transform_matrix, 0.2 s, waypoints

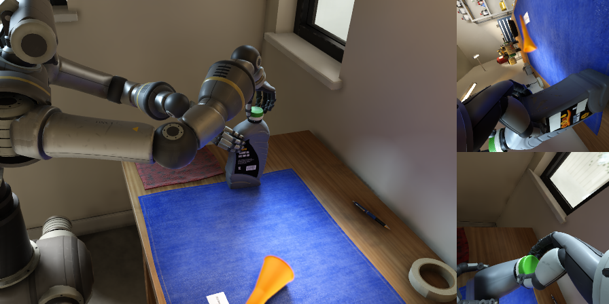R 774 -77 253, 0 -1 -100, 80 60 -1, 35, tips 17 12 105, 18 58 105, 3 60 105, -11 55 102, -23 57 92. L 722 -73 153, 90 -8 -42, 9 100 0, 51, tips 12 -12 105, 18 -76 105, 3 -76 105, -10 -76 102, -24 -75 91. Camera 317 -1032 787, 31 78 -54, 94 -34 5
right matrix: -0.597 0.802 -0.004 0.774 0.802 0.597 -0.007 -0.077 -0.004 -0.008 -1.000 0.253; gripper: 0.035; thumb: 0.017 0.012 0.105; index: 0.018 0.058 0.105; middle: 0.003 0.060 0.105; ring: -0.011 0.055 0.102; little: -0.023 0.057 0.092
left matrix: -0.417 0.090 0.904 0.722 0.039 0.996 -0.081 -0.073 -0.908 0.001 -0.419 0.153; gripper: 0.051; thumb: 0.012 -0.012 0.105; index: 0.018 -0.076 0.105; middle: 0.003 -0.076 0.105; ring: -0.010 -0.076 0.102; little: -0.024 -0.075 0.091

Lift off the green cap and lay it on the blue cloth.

right matrix: -0.882 0.471 0.001 0.776 0.471 0.882 -0.009 -0.079 -0.005 -0.007 -1.000 0.253; gripper: 0.020; thumb: 0.013 0.030 0.102; index: 0.017 0.048 0.103; middle: 0.003 0.055 0.104; ring: -0.011 0.054 0.102; little: -0.023 0.055 0.092
left matrix: -0.431 0.082 0.898 0.721 0.023 0.997 -0.080 -0.073 -0.902 -0.014 -0.432 0.150; gripper: 0.035; thumb: 0.017 -0.031 0.101; index: 0.018 -0.067 0.105; middle: 0.003 -0.069 0.104; ring: -0.010 -0.073 0.102; little: -0.024 -0.073 0.092
